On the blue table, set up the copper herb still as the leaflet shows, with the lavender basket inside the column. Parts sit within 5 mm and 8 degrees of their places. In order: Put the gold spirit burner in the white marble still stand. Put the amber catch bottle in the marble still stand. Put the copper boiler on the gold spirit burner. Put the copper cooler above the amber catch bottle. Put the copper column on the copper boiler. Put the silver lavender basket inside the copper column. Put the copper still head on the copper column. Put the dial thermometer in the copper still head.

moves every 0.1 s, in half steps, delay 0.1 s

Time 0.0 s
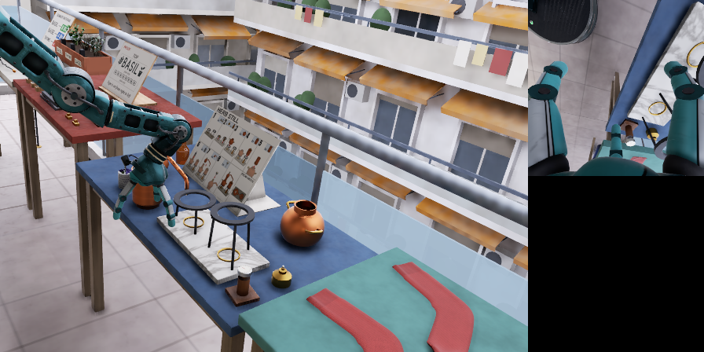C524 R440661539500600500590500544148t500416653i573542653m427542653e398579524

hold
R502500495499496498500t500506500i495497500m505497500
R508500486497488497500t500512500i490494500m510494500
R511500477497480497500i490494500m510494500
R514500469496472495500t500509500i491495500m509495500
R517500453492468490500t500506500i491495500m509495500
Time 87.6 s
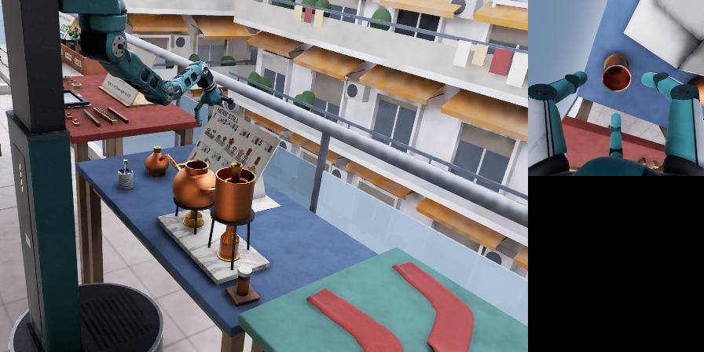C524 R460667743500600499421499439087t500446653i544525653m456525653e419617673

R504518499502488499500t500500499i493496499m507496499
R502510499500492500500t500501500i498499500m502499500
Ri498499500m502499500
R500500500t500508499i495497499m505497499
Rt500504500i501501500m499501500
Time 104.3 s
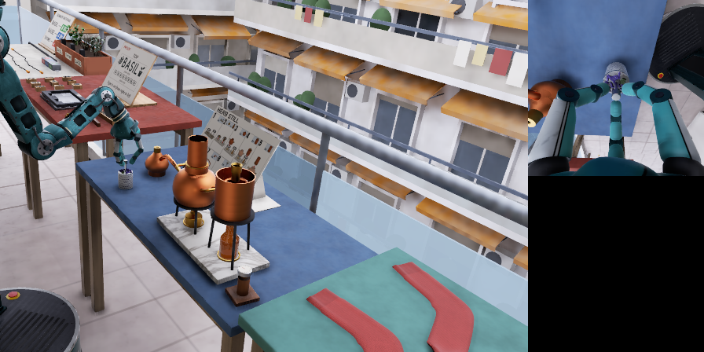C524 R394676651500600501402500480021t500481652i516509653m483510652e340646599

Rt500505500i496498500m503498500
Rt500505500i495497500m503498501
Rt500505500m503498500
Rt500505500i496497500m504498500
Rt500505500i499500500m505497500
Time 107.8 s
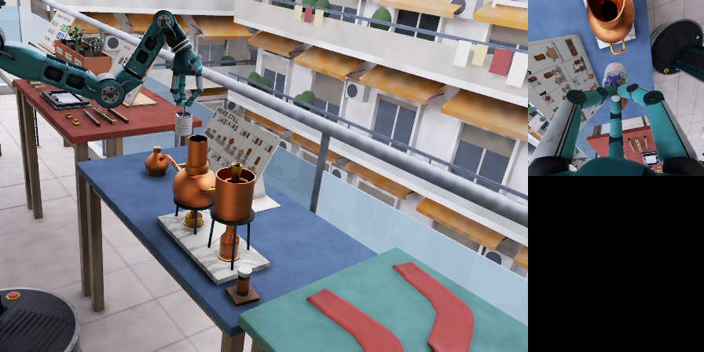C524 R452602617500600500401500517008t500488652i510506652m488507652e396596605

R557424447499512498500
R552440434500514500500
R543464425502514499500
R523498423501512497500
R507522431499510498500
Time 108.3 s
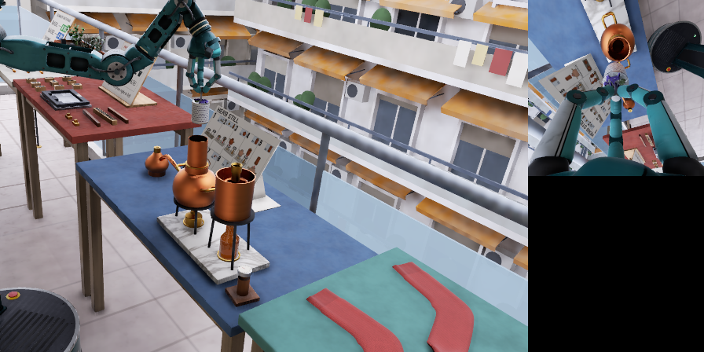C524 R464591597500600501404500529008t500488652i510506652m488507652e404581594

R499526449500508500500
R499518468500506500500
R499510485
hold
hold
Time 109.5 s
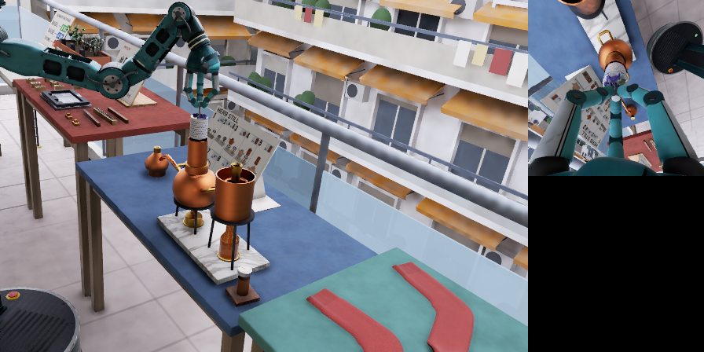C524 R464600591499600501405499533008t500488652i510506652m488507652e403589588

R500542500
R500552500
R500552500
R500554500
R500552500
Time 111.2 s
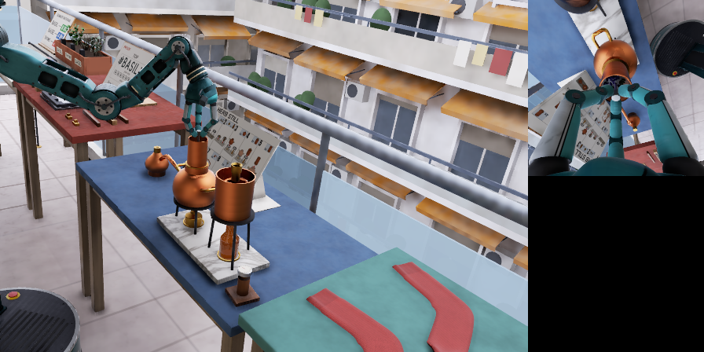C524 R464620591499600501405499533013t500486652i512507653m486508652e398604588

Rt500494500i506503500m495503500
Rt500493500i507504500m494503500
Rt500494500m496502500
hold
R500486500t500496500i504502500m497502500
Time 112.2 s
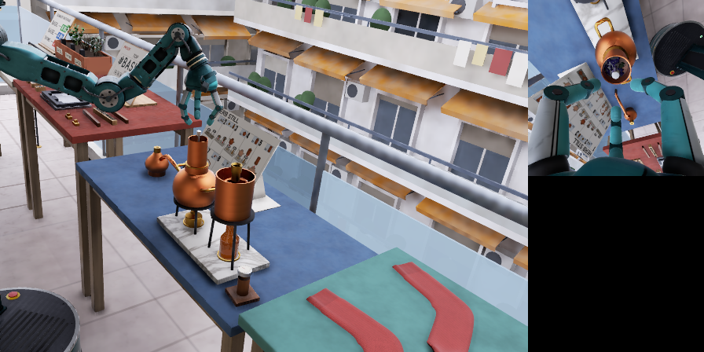C524 R462611602500600501403499525063t500460652i534520653m466520652e398599594

R455534591500480500500t500482500i517510500m483510500
R452542590500480500500t500484500i516509500m485509500
R451544588500482500500t500489500
R451546588500482500500
R451546588501480502500
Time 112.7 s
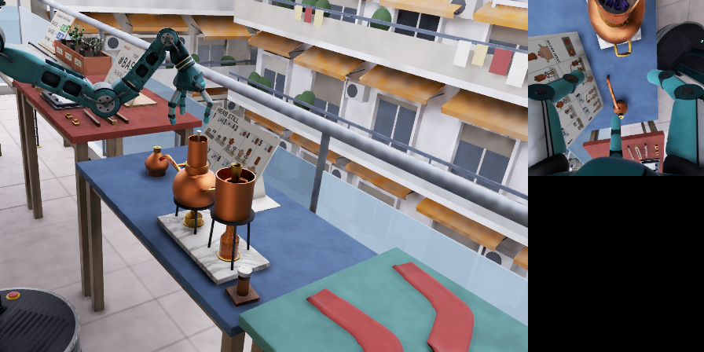C524 R449622626500600500400500508107t500438653i553531653m447531653e388610607

R451544588501480502500
R451544588500482500500
R451546588500482500500
R451546586500480500500
R451544588502480499500
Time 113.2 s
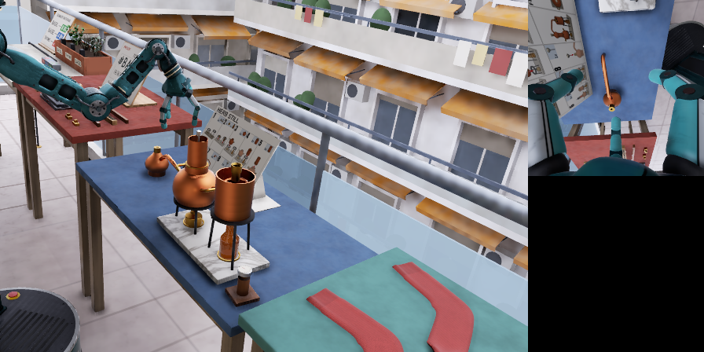C524 R434635652500600500401500488108t500438653i554531653m446531652e377617617

R451544588502482499500
R451546588500482500500
R453544586500482500500
R453544586502480499500
R455542580502482499500
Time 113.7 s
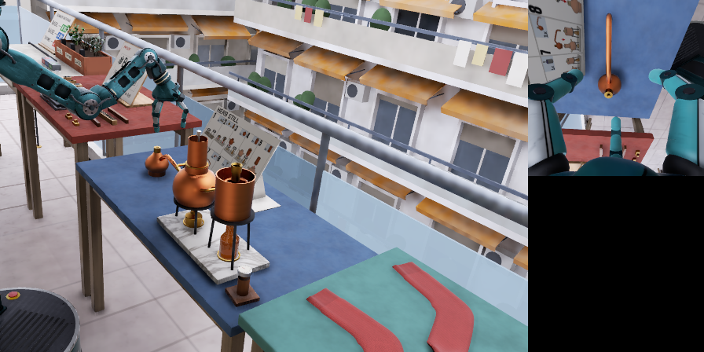C524 R421647676500600500405500470108t500438653i554531653m446531652e367619625

R460538570502484499500
R468528559502488499500
R475520543502490499500
R484512527
R493506511500498500500
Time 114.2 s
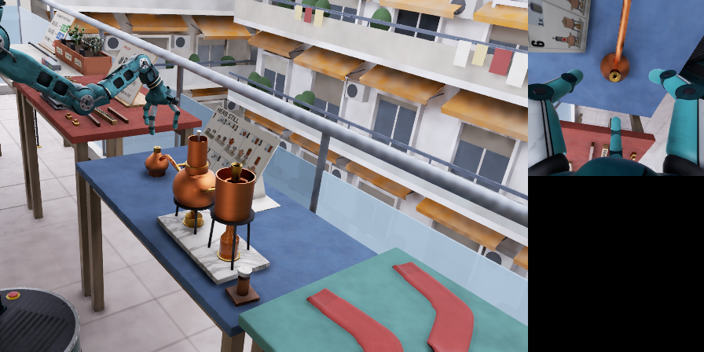C524 R415654688500600500407500462108t500438653i554531653m446531652e362617631

hold
hold
hold
R500510500e500512500
R500526500e500528500
R500542500e500540500
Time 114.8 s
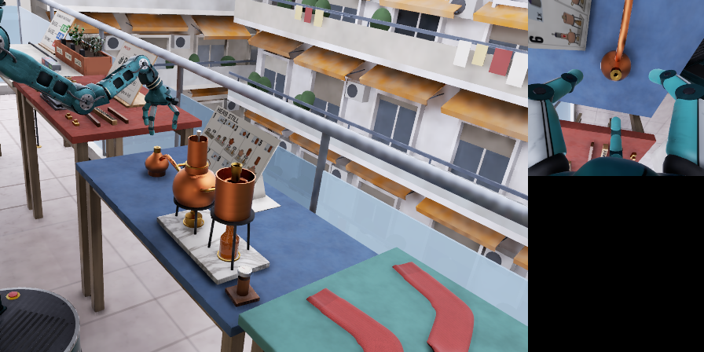C524 R415655688500600500408500462108t500438653i554531653m446531652e362620631

R502546499e499544498
R500544500e499544498
R500532500e500538500
R500516500
hold
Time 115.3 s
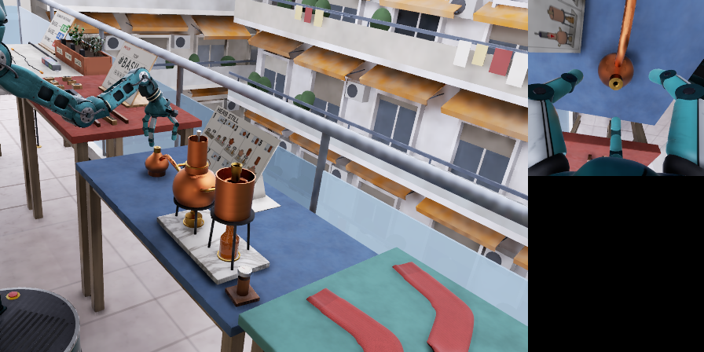C524 R415666688500600500408500462108t500438653i554531653m446531652e362630631

hold
hold
hold
R499524498t500502500i499500500m501499500
R499546498t500504500i497498500m503498500
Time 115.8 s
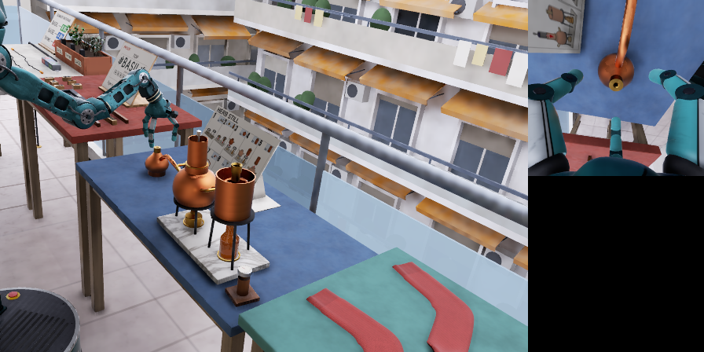C524 R415670688500600500408500462107t500438653i554531653m447531652e362630630

R499560498t500508500i492496500m508495500
R500566500502500499500t500501500i499500500m501499500
R500570500t500498500m499501500
R500568500i503502500
R499566498
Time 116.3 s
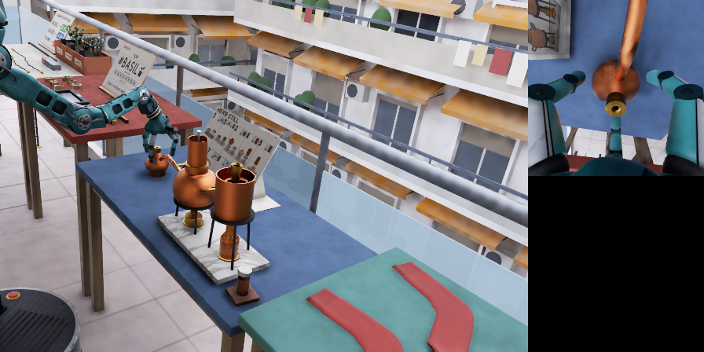C524 R415687688500600500408500462103t500440653i552530653m449530653e360634628

R500562500
R500550500
R500536500
R500520500
hold
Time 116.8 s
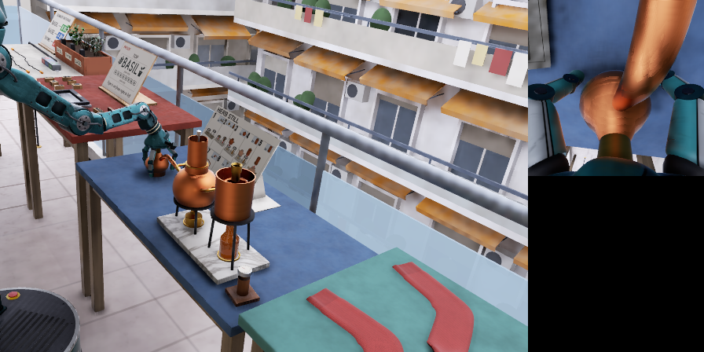C524 R415697688500600500408500462104t500440653i552530653m448530652e360634628

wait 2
Rt500505500i498499500m502499500
Rt500510500i493496500m507496500
Rt500513500i490494500m510494500
Rt500509500i490494500m510494500
Rt500506500i490494500m510494500
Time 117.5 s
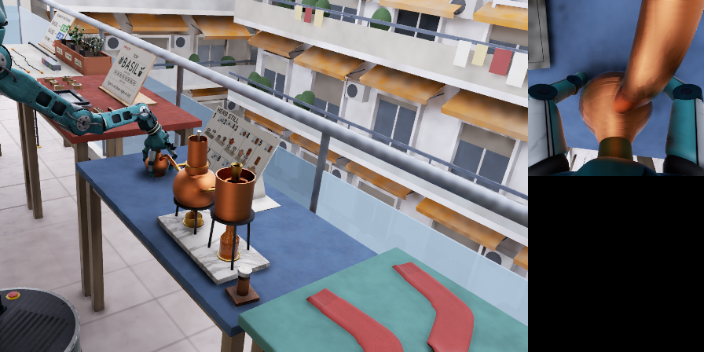C524 R415697688500600500408500462086t500450653i545526653m455526652e360634628

Rt500498500i490494500m510494500
Ri489494500m510494500
Rt500501500i499499500m501500500
Rt500514498i488493496m512493496
Rt500526494i476486490m525486490
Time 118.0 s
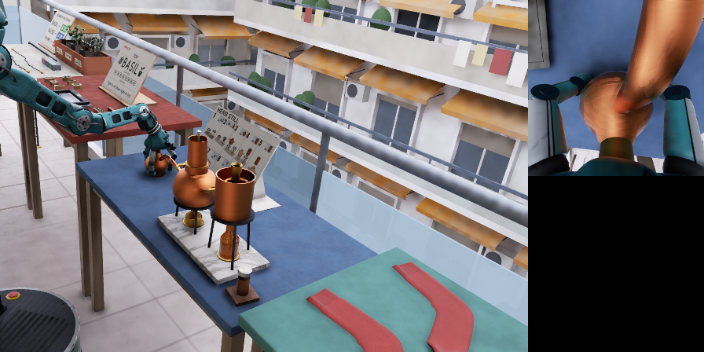C524 R415697688500600500408500462072t500451653i536521653m463521653e360634628

R500496500t500530491i466481484m534480484
R498478501500500500500t500522493i467481484m534480484
R492456503t500520494i467482484
R470440511500496500500i467482484m535481484
R444432516498494501500i467483484m535482484
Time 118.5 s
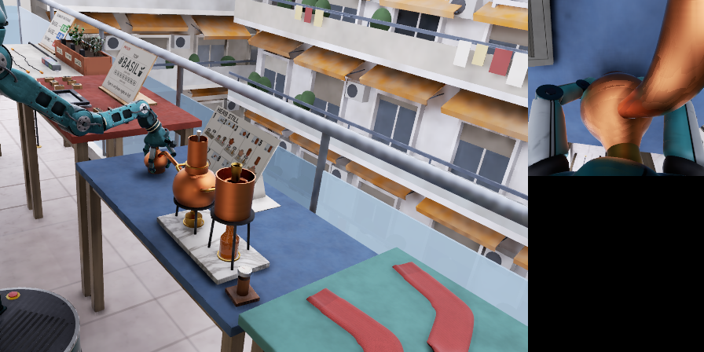C524 R412690689500600501408500461063t500460651i534520652m465520652e358635627

R427428522498492501500i467483484m534482484
R420428527497492499500i466483484m535483484
R418430526498492501500i466484484m534483485
R418430526498492501500i466484484m534484485
R418430526498492501500i466485484m535484484
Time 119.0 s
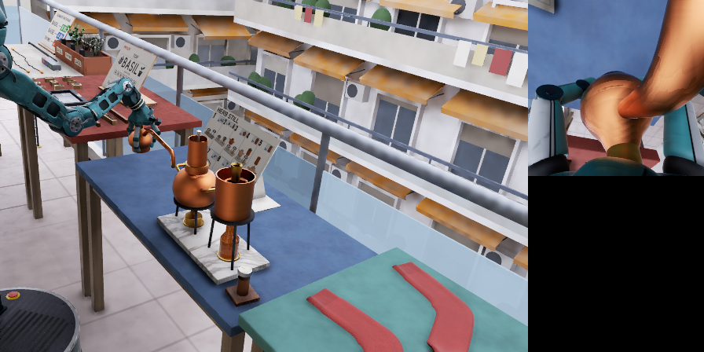C524 R393673695499600501411500455063t500460651i534519652m465520652e349637631

R418430526496492501500i466485484m536484484
R419430528496492501500i465485484m536484484
R417430528498492501500i465486484m535485484
R416428527498492501500i465486484m535485484
R418428526498492501500i465486484m535486485
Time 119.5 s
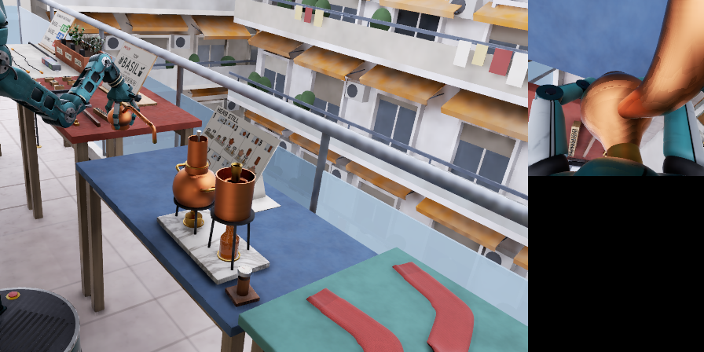C524 R371655702499600500414499449063t500460651i534519652m465520652e340631640

R420428525498492501500i465487484m535486485
R420430525498490501500i464487484m535486485
R418430526498490501500t500519495i464487484m536486485
R418430526498492501500i464487484m536486485
R420430525498492501500i464487483m536486484
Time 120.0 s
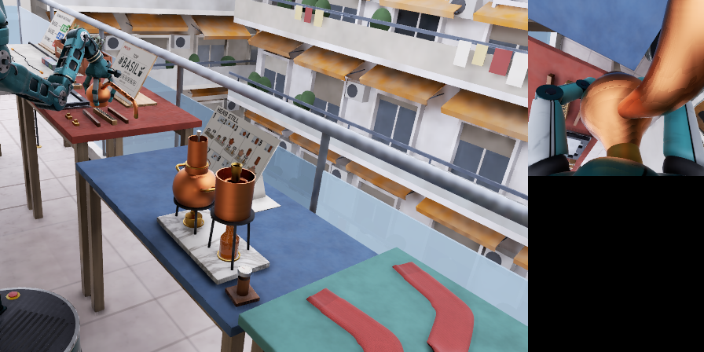C524 R347634710498600499419497441063t500460651i534519652m465520652e329619650

R420430525500492500500i464487483m536487484
R420430525500492500500i463487483m535487485
R417430524498492501500t500518495i463487483m536487485
R420430525498492501500i463488483m536487485
R422432524500492500500i463488483m536487484
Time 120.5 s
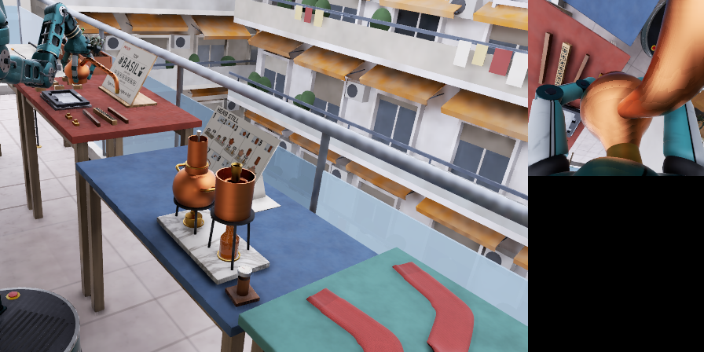C524 R327618716497600498423496436063t500460651i534519652m465520652e316601657

R429438522500492500500i463488483m536488484
R439448518500494500500t500517496i463488483m536488485
R454460513500496500500i463488483m536488485
R467470510500496500500i463488483m536488485
R485482506i462488483m536488485
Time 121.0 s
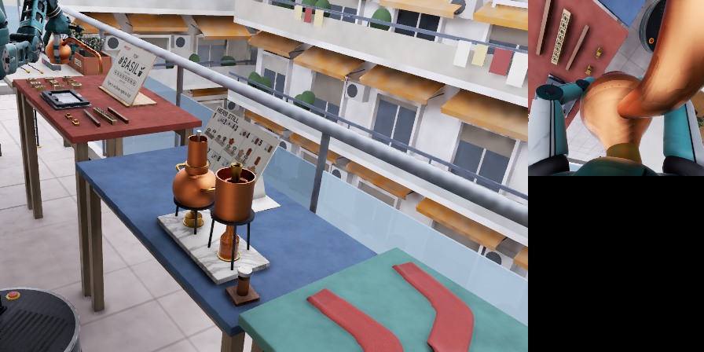C524 R311604722497600497427496432063t500460651i534519652m465520652e307584659

Rt500517496i462489483m537488485
Ri462489483m537489485
Rt500516496i463489483m537489485
R499498498i462489483m537489485
Ri462489483m537489485 B500500495
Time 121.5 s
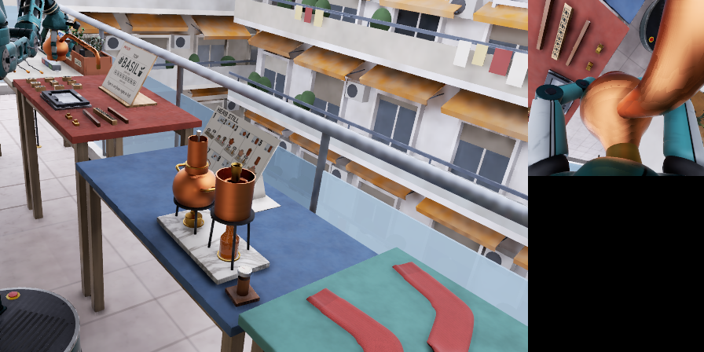C524 R309603722497600497428496431063t500460651i533519652m465520652e307583659

Ri462490483m537489485 B500500486
R501498497499500498500i462490483m537489485 B500500475
R504498499t500515497i462490483m537489485 B501500466
Ri462490483m537490485 B501500457
Ri462490483m537490485 B500500448
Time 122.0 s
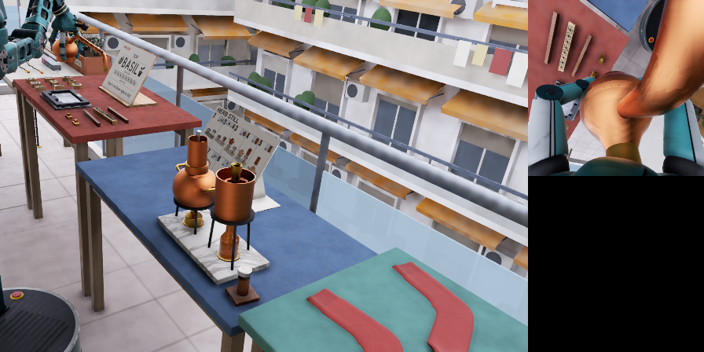C524 R327603720497600497420496440063t500459651i533519652m465520652e315583658

R501496497i461490482m538490484 B500500440
R501496497i461490483m538490484 B501500435
Rt500515497i462491483m538490484 B501500429
Rt500514497i462491483m538490484 B501500425
Ri462491483m538490484 B501500422
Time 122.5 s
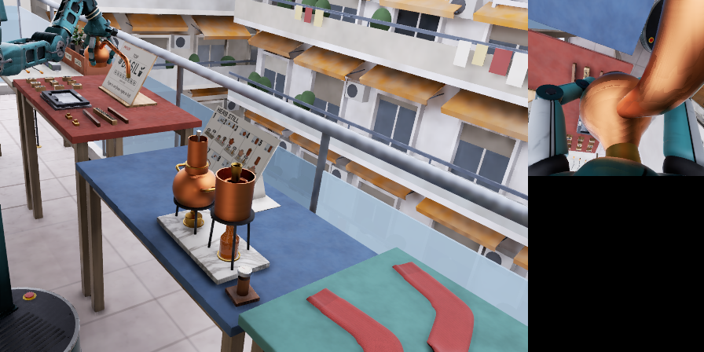C524 R359603711496600498408496460063t500459651i533519652m465520651e335583652

R499498498499502498500i461491483m538490484 B501500420
Ri461492483m538491484 B501500418
Ri461492483m538491484 B501500419
Ri461492483m538491484 B501500422
Ri461492483m538491484 B501500425
